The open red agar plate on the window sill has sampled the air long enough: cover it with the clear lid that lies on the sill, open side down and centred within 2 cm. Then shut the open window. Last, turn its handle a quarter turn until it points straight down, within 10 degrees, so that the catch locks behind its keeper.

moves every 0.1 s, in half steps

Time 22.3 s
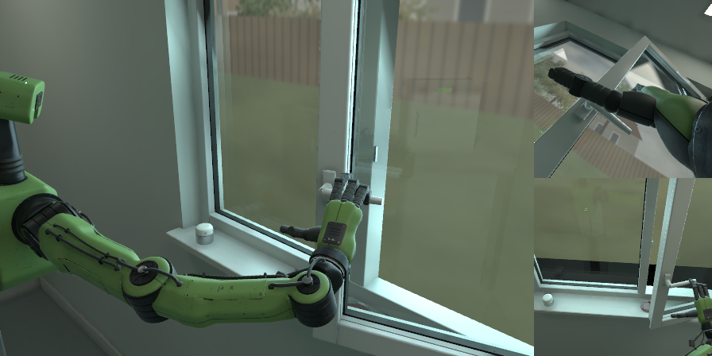C520 R542599455549525583508403525073t622514547i525620608m505584611r487579606e452621428

R522502531509506495500i501505499
R528500542510508494500i501505499
R529498549510510494500i500505498
R526496549510510494500i500505498
R522496544509510495500i500505498
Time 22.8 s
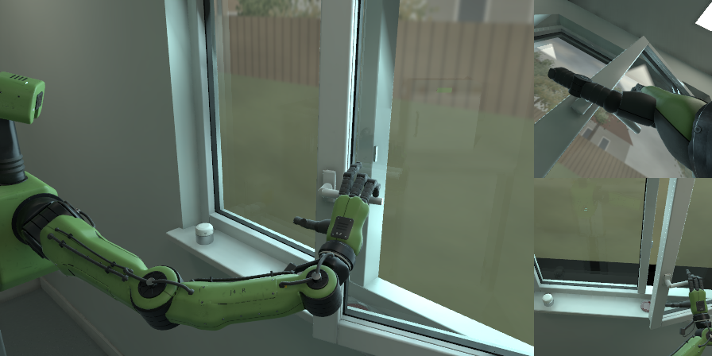C520 R549598467557514581503401515078t622514547i525629606m505584611r487579606e454628432

R519496540507508496500i500504498
R515496529506508495500i501504498
R513498524506506495500i501504498
R509498516506504498500i501504498
R506498510i500504498
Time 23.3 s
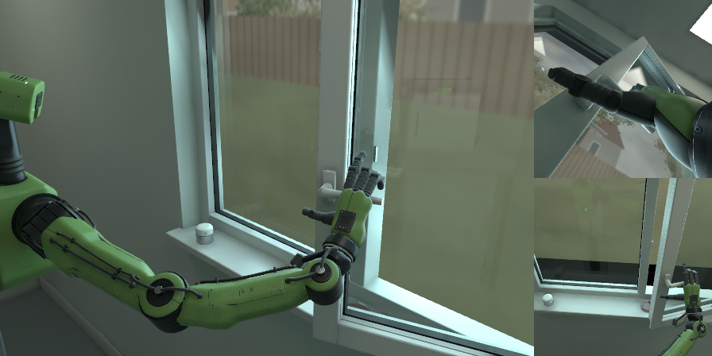C520 R554597474562507578501400509081t622514547i526637602m505584611r487579606e456633436

R501500504502502499500i500504497e503502503
R498500501i500505496
Ri500504496
hold
Rt498511504m499492504r500493504
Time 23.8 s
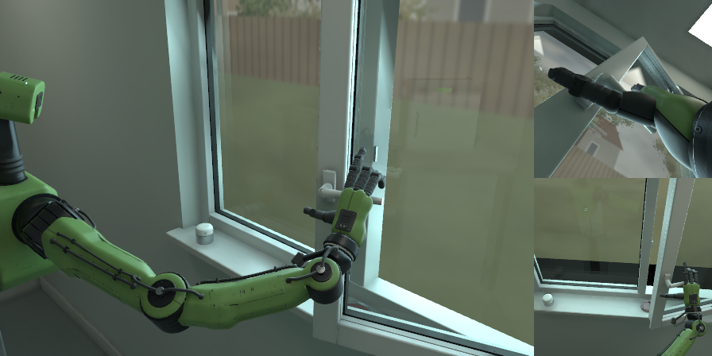C520 R554597475563506577500400508085t622514547i527643597m505584611r487579606e456633436

Rt494522509m498492504r499493504
Rt494521509m499492503r500487496
Rt493516507m501486494r501487494
Rt496508503m501486494r501487494
Rm501487493r501489493
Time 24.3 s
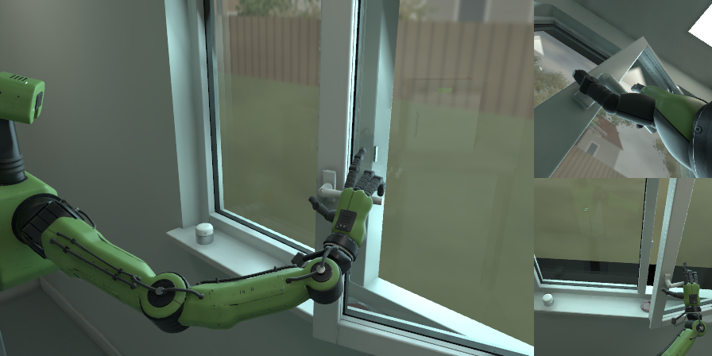C520 R554597475563506577500400508051t614539557i527643597m504567610r487561603e456633436

Rm500488492r501489492
Rt500501498m501489491r501490491
Rt500501498m501490491r501491491
Rt500501497m500491490r502492490
Rm500492490r501493490
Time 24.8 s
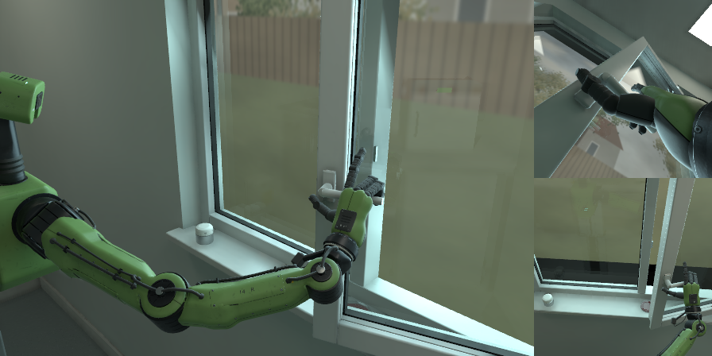C520 R554597475563506577500400508041t614541556i527643597m505550597r489546590e456633436

Rm501493489r499494490
Rm500494489r498495490
Rm500495489r498496490
Rt500500501m500496489r500497491
Rt500499503m500497489
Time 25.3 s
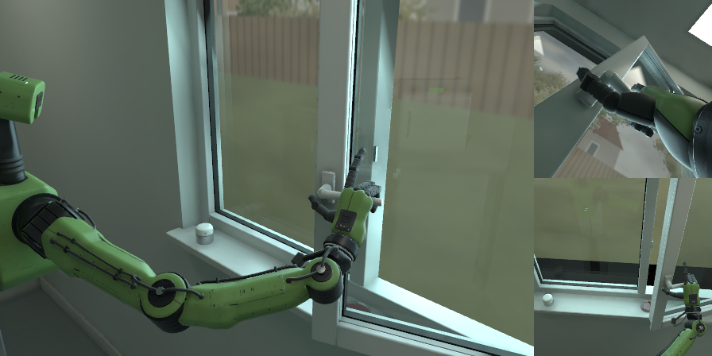C520 R554597475563506577500400508036t613542554i527643597m505541581r487539576e456633436

R499498498m500498489r500499496
Rt500499502m500499490r499499496
R499500498m500501493r499499495
Rm500502495r499499495
hold
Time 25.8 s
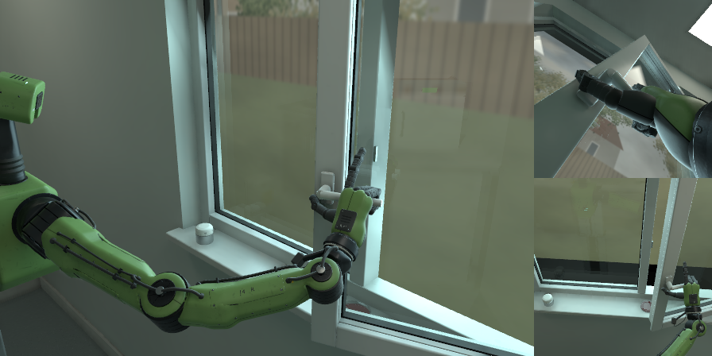C520 R554597475563506577500400508036t614540558i527643597m505539565r487537568e456633436

R500498500501500502500r500500497
R501494504504500502500r500500496
R505492515507502502500r499500495
R511494528507504502500m500500501r499500495
R518494542508510501500m500501501
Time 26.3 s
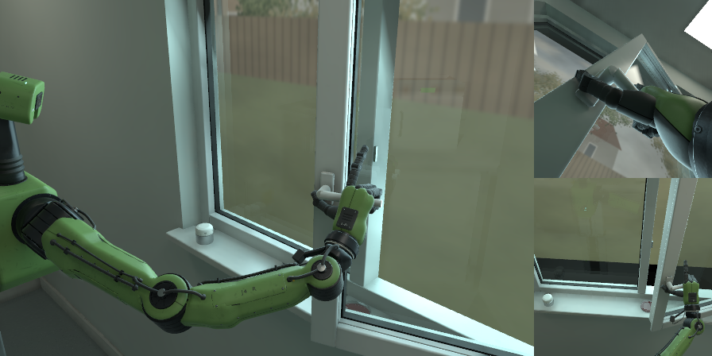C520 R555596477564504577502400504037t614540557i527643597m505540564r486536561e457635438

R526496557510514499500t501497499m500502501
R535498568513520499500t502492497r499500497
R542498572514524498500t502494496m500502499r499501496
R545498573514526498500t502497495
R548498570514526498500t500498501m500501497
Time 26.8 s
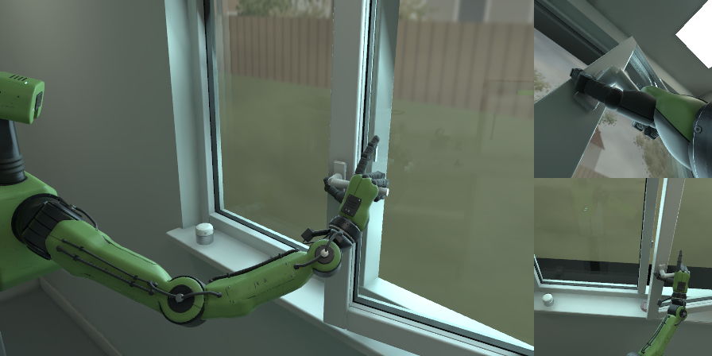C520 R565594492576495565501400491044t616534553i527643597m505541565r485537557e462643452

R548498567511526498500t499497504m500500497r500500499
R549500563508524501500m500499496
R547500557507522502500t499499504
R545500548503522503500t499501502
R544500541501522504500t500503500m500501500
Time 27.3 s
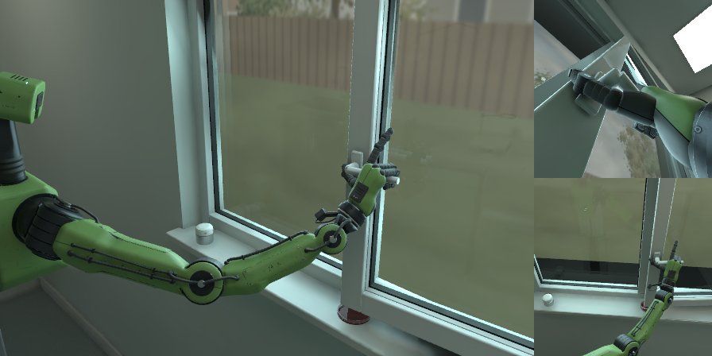C520 R576594506586492550500401485045t616532553i527643597m505539562r485538558e467643473

R543500537501520504500
R543500534501520504500
R543500531501518504500
R545504530495522512500
R549510529483528520500
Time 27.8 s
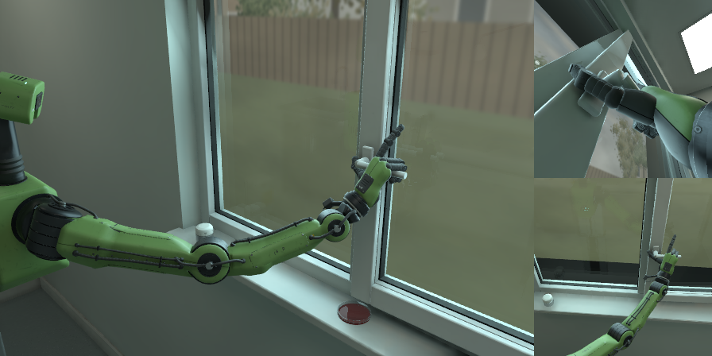C520 R582595513591497540503401486043t618533548i527643597m505539563r485538559e469638484

R539508517486522515500
R518500500502508499500
R509496486511500491500m500501501
Rt498500506m500502502
Rt498501506m500503502
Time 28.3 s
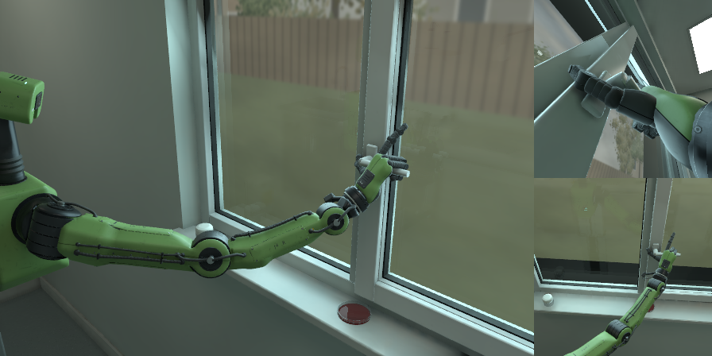C520 R584595516593503536507401490044t618532549i527643597m505539564r485538558e470636487

Rt497502507m500504502
R515502493m500504500
Rt497502508m500503498
R514502488
R518508493503504503500
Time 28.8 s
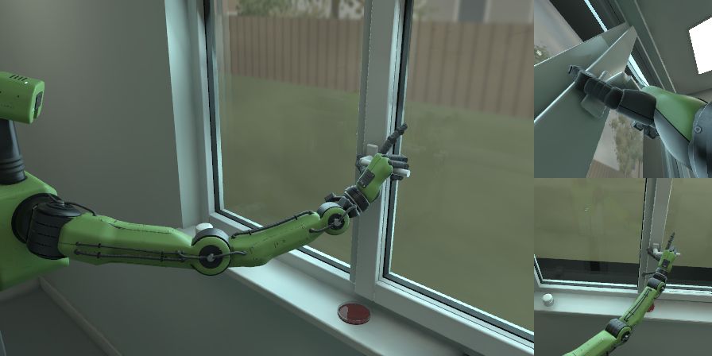C520 R584595516593503536507401489045t618532550i527643597m505541566r485538558e470635487

R521520500508500512500
R523534509514494519500
R524546516521490521500
R527558519527486525500t499507497m500497496
R528562520528486526500t501508492m500496495
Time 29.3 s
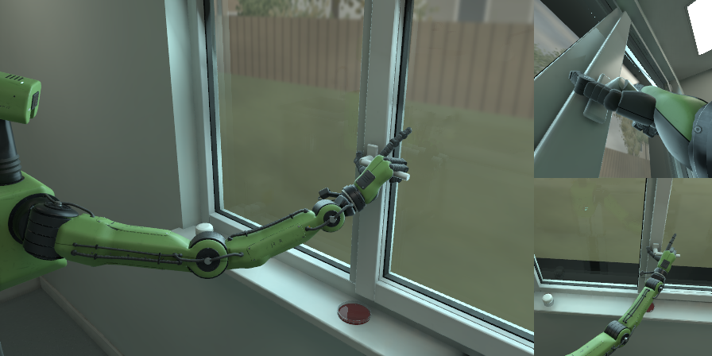C520 R583599518589512544523405479044t615534556i527643597m505542565r485539560e469638487

R525556523529486525500t501504492m500495495
R523548523530486522500t500500499m500498498
R521540521530488522500t500498504m500501502
R520532520530490522500
R517528514530492522500t500499503m500502503
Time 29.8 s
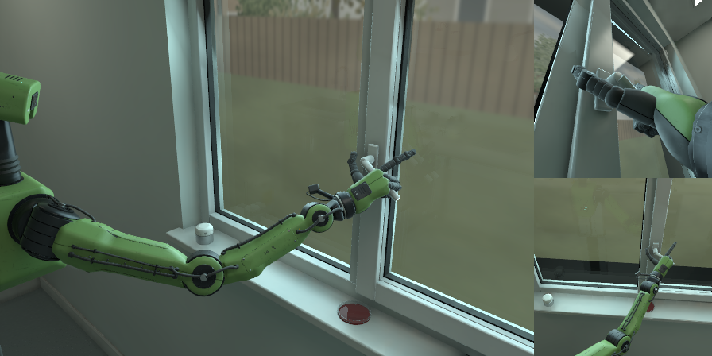C520 R579609522579523557549420465040t616536552i527643597m505539562r485539560e466647483

R515526505531496523500
R510524496529500528500
R505524490528504529500
R504522486531506529500
R503520479531508529500m500501500
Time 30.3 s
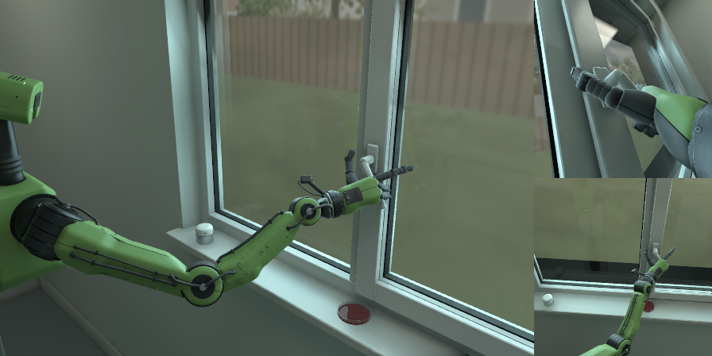C520 R574614526572527564565441453041t616536553i526643597m505540564r485539560e465652482

R502520477531510529500
R494514481531512529500
R487512485531512529500
R484512488532514531500
R481514490532514531500
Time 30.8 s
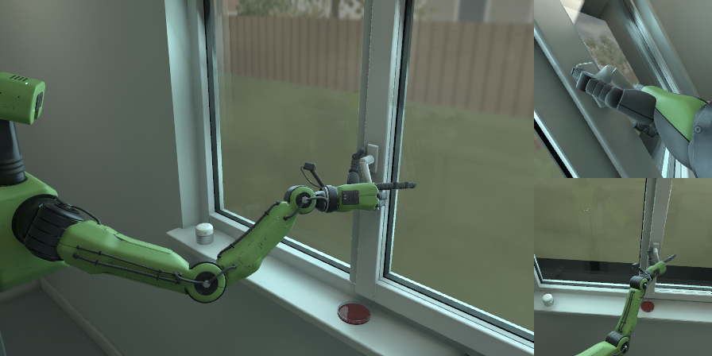C520 R572617528568530567574474438041t616536553i526643597m505541564r485539560e465650486

R477516491531514529500
R473518494531516529500t499500500m500499500
R470518497532516531500
R470516499531516529500
R469514501528516526500t498505504m501500499
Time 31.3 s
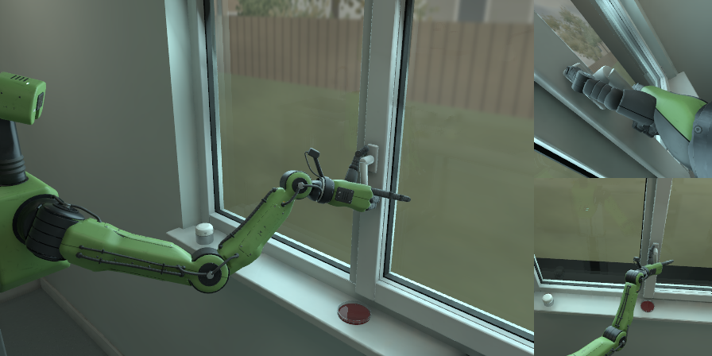C520 R569618531566530569571506430049t618527550i526643597m505539564r485539560e466648491

R469512501524516524500t498508503m501501499
R472510498523516523500m501502499
R473508497518514521500
R472508498514512519500
R469508501t498508502m498501500
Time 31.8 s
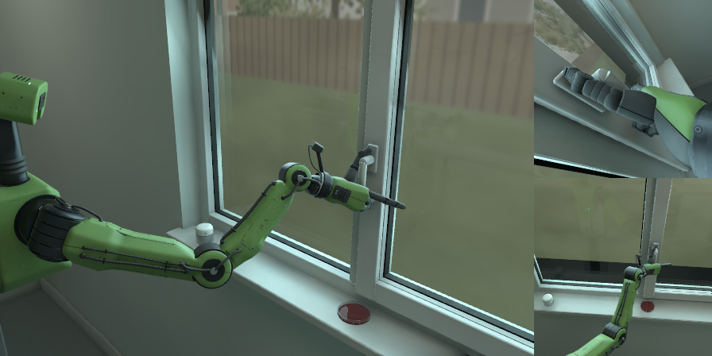C520 R568618532566529569566522428051t618526550i526643597m506540564r485540562e466646494

Rt498509501
R470508505t498510500m498502500
R470508505511510512500t499510500m499503500
Rt499510499
Rt499511498m501503499
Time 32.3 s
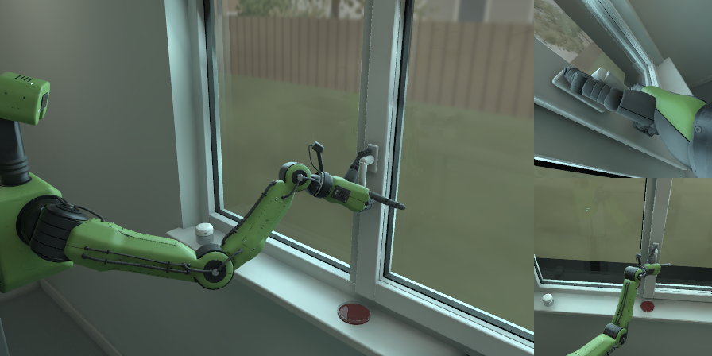C520 R568618532566530569566523428051t619526549i526643597m504540564r485540562e466646494

Rt504491488m501500509r501500508
R471506504t504483484m501501510r501501509
Rt503481486m501501510r503502509
Rt500484496m500499507r503499506
Rt499491502m500497504r503493499
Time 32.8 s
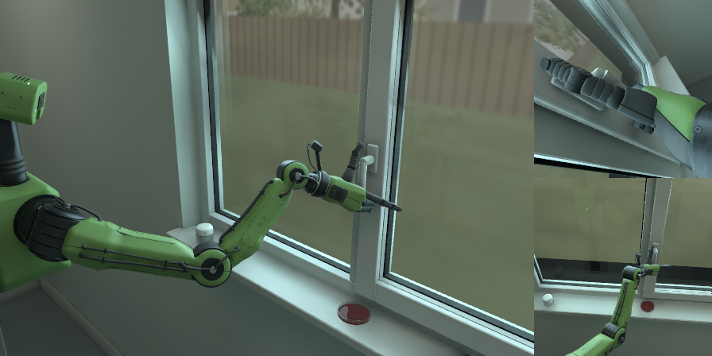C520 R566619533566530569564526427070t623507534i526643597m505541576r488544577e466646494

R483506499t499498505m500496502r503493499
R483506499t500502504m500496503r502492499
Rt500503503m500497503r500492499
Rm500497504r498492499
R478504506t500501501m500498505r497492499
